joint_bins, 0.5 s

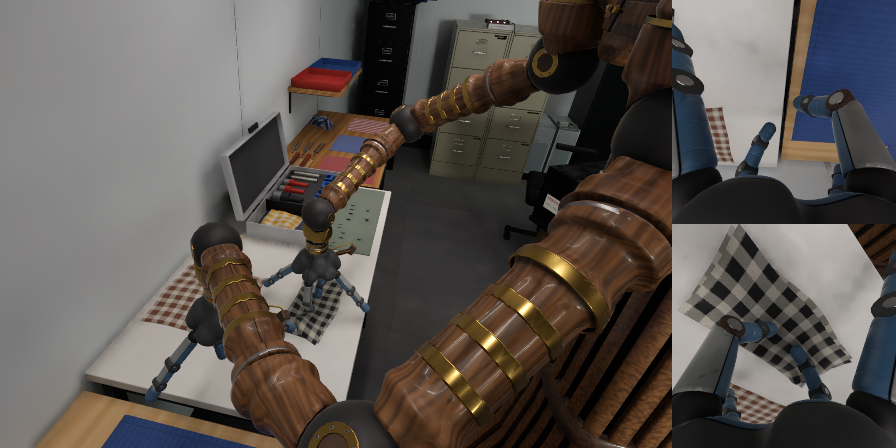R joints 46 60 -117 101 54 -73 -17, 552 -144 845, 0 -1 -100, 9 100 -1, 36, tips 0 -28 179, 146 0 158, 0 28 179, -146 0 158. L joints 50 59 -97 100 58 -89 12, 643 205 966, 0 1 -100, -77 64 0, 44, tips 0 32 179, 143 0 160, 0 -32 179, -146 0 157. Torso joints 534. Base. Camera 363 699 1640, 14 -84 -53, -98 -20 6

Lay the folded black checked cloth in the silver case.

127 127 127 126 127 129 128 48 128 128 128 128 128 128 128 128 128 128 128 128 128 128 128 128 128 128 128 57 128 128 128 128 128 128 128 128 128 128 128 128 128 128 128 128
